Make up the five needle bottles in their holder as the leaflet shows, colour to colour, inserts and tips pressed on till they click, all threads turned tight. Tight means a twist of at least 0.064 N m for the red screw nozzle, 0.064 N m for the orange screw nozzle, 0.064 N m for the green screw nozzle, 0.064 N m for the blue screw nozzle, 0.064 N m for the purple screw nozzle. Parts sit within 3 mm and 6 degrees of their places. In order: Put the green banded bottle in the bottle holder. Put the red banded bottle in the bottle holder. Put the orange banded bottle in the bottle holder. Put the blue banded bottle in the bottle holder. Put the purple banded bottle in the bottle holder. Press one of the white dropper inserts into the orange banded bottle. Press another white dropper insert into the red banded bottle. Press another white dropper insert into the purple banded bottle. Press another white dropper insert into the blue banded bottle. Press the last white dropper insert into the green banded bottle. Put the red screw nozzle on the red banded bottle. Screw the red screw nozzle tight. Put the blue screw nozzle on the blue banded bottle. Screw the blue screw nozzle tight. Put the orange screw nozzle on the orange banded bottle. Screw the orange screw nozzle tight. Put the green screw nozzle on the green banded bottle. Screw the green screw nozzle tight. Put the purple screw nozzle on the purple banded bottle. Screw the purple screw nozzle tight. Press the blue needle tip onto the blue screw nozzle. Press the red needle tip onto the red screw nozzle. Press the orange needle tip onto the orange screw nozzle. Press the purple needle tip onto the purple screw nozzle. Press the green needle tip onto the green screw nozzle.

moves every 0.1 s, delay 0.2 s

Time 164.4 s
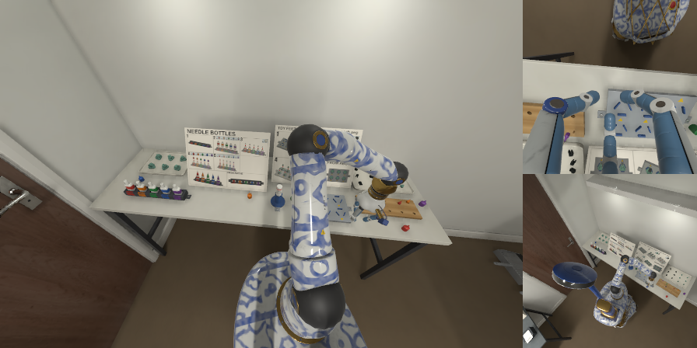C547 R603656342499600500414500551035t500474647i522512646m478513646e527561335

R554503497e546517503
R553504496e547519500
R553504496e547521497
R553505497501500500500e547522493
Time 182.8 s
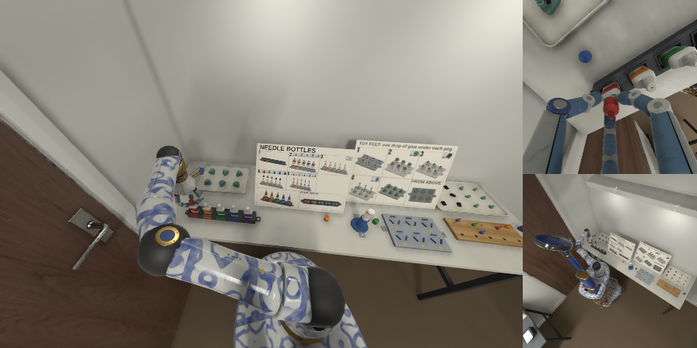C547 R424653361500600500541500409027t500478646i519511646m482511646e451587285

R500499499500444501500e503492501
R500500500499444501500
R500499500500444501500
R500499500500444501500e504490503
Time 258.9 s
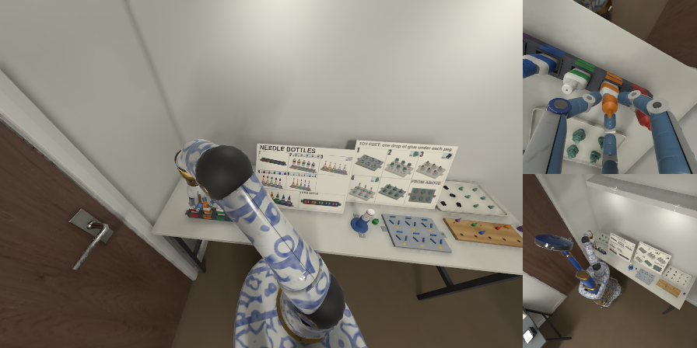C547 R439654358500600500400500498028t500478647i518511646m481511647e485552306

R501500500500446501500
R500500500500446501500
R500499500500446501500
R500499500500446501500
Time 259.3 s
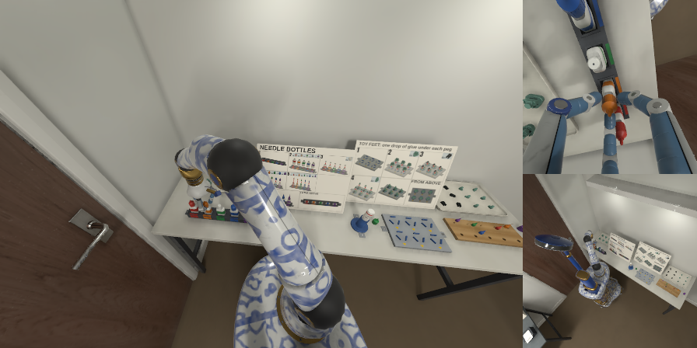C547 R439654358500600500427500432028t500478647i518511646m481511647e488552309

R501499500500447501500
R501500500500446501500e508501507
R500500500500446501500
R500499500500450501500t500504500i498499501m503498500
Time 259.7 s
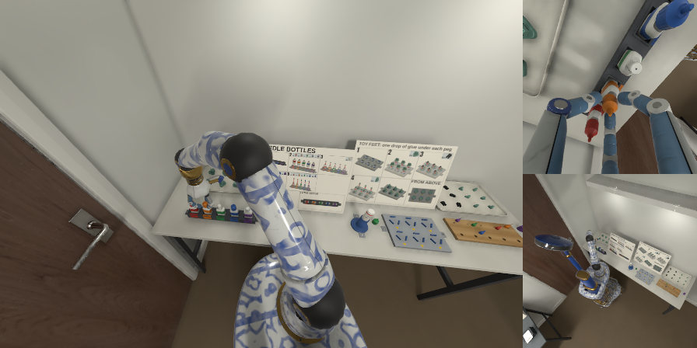C547 R439654358500600500501500400028t500478647i518511646m481511647e493552314

R500499501500470501500t500506500i496498501m505497500
R500499500500490501500t500506499i496498500
Rt500506500i495497500m505497500
Rt500501499m501499499
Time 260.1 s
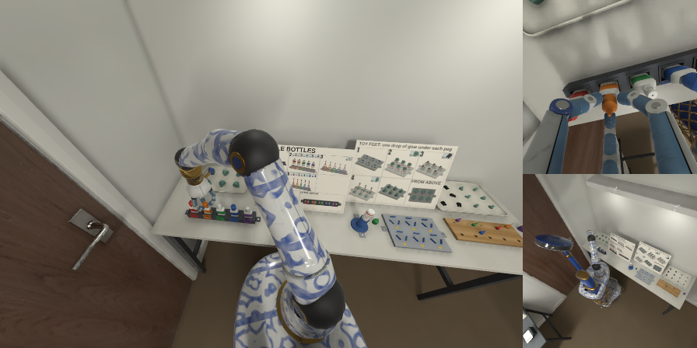C547 R439654359500600500565500424022t500482647i517510647m483510647e496553317

Rt500504498i495497497m505497497
Rt500507496i491495494m509494494
Rt500507497i493496496m508495496
R500500500t500505498i494497497m506496497
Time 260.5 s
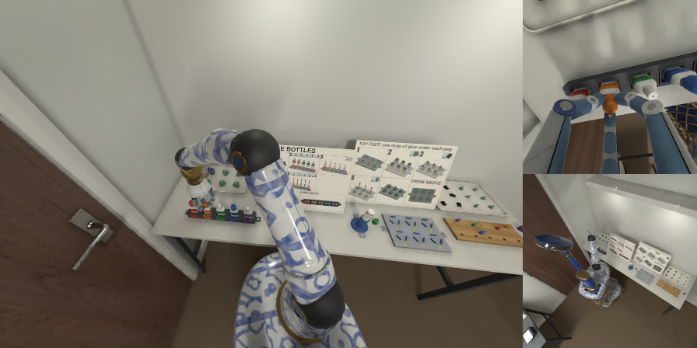C547 R439654358500600500565500424018t500483647i515508647m484509647e496553317

hold
hold
R500500500500523499500
R500500500500546499500
R500500500500554499500
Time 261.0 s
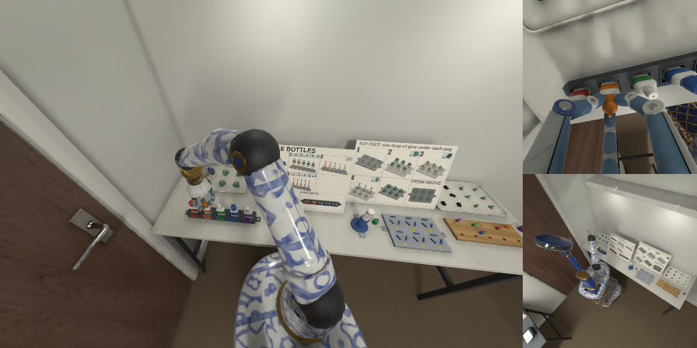C547 R439654358500600500565500424018t500484647i515508646m485509646e496553317

R500500500500554499500t500506498i493497497m507495497
R500501499500553499500t500507497i492497496m508495496
R500501499500554499500i491496496e488499488
R500500500500554499500
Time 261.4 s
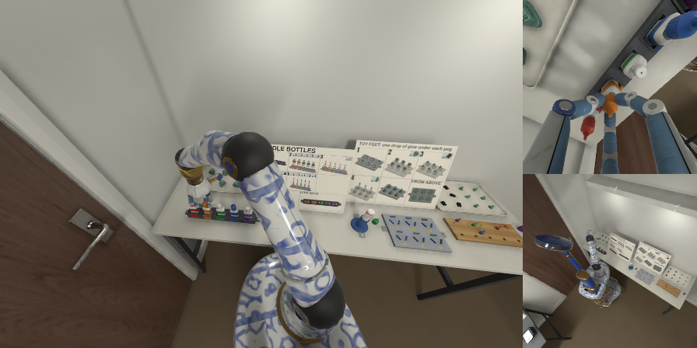C547 R439654359500600500494500400018t500484647i515508646m485509646e493552313

R500500500500554499500m508494496
R501501500500554499500
R500501500499553499500
R500500500499553499500
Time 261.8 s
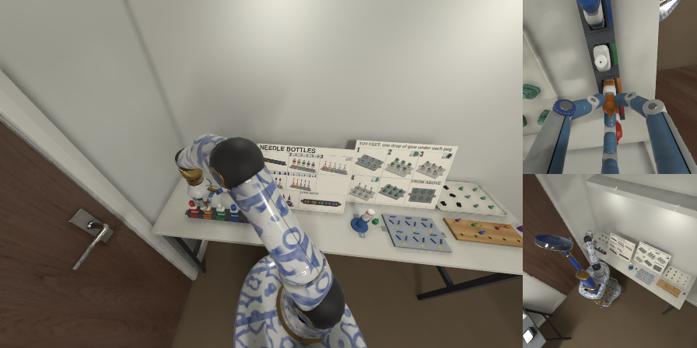C547 R439654358499600501422500438017t500484646i514508646m485509646e488552308

R500500500500554499500e488503488
R500501500500554499500
R500501499500554499500
R500500500500554499500
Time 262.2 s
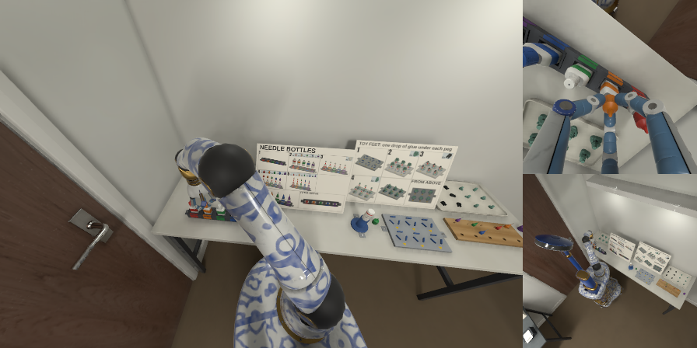C547 R439654358499600500401499516017t500484646i515508646m485509646e484552304

R500500500500553499500
R500501500500553499500
R500501500500554499500e487505489
R500500500500554499500
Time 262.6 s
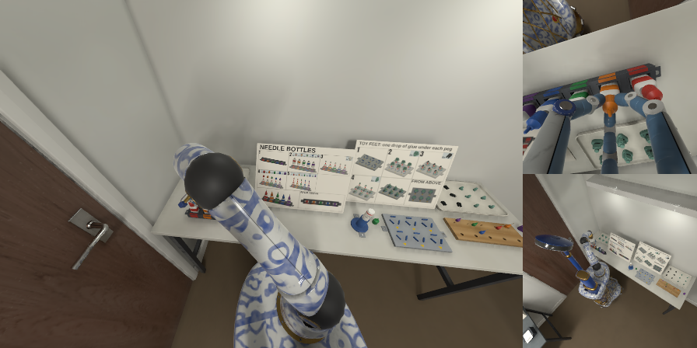C547 R439654358500600500446500584017t500484646i514508646m485509646e479554300

R500501500501554500500
R500501500501554500500
R500500500500554499500
R500501500500553499500e487510489
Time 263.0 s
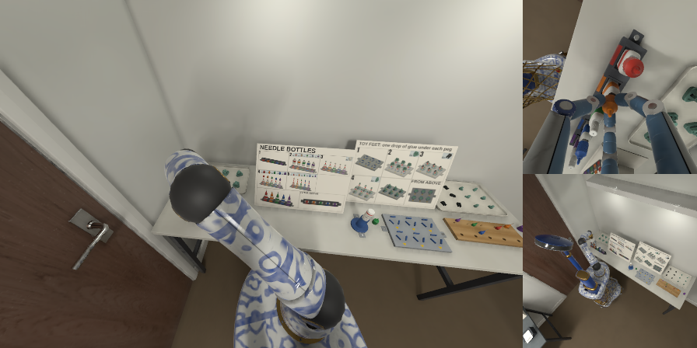C547 R439655358500600500526500597017t500484646i514508646m485509646e474556295

R500501500500553500500
R500501500500554500500
R500501500500554499500
R500501500500554499500e487511489
